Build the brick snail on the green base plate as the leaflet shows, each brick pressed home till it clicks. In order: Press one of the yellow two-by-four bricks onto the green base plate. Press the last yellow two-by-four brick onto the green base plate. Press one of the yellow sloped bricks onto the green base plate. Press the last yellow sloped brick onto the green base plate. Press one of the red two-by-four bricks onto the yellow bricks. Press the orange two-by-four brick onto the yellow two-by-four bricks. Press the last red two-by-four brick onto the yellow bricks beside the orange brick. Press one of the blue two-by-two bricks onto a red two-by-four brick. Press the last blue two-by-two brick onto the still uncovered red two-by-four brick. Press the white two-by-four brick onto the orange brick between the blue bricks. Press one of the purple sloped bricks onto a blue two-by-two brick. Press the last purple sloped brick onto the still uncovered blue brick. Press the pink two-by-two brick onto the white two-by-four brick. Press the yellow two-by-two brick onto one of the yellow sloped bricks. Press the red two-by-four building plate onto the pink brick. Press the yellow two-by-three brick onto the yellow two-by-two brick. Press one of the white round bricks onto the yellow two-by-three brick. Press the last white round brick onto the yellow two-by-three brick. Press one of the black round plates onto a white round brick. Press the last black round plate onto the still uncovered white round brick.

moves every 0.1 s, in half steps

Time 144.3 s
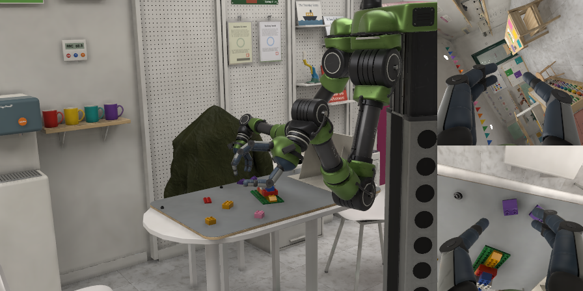C511 R523651836501600500564500577073t500454645i512545647m488544647e586593780 L514574543408529474538584461043t500530645i512471646m488471646e598609602

hold
R502500499500498500500
hold
hold
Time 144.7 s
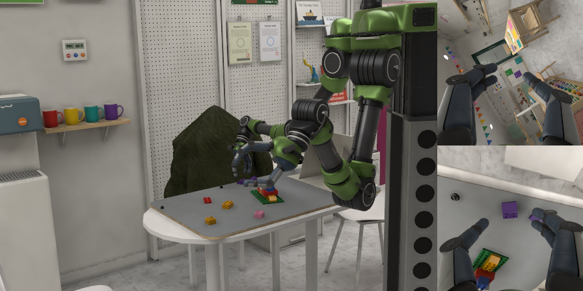C511 R523652836501600500563500577073t500454645i512545647m488544647e586592781 L514574543408529474538584461043t500530645i512471646m488471646e598609602

hold
Rt500509500i500492500m500492500
Rt500512500i500488500m500488500
Rt500512500i500488500m500488500
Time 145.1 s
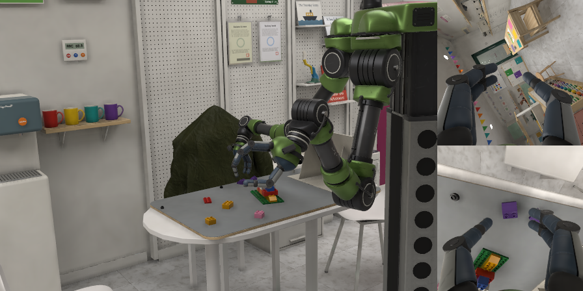C511 R523652836501600500563500578057t500463645i512537647m488537647e586592781 L514574543408529474538584461043t500530645i512471646m488471646e598609602

Rt500502500i500498500m500498500
Rt500509499i500493499m500493499
Rt500502500i500498500m500498500
Rt500510498i500492498m500492498
